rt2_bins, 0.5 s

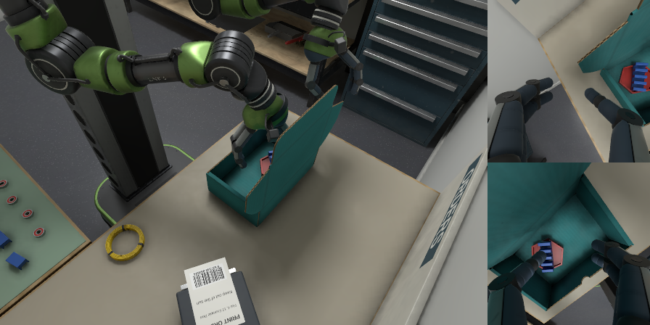R 543 4 924, 8 -12 -99, -60 -80 5, 69, tips 0 -44 146, 12 42 147, -12 43 147. L 592 221 995, 55 -4 -83, -54 -78 -32, 48, tips 0 33 145, 12 -32 147, -12 -32 146. Base. Camera 787 -359 1447, -39 48 -78, 76 65 2

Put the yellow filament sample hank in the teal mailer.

0 113 39 130 124 136 157 114 128 128 128 128 128 128 128 128 128 128 128 128 128 128 128 159 128 128 128 128 128 128 128 128 128 128 128 128
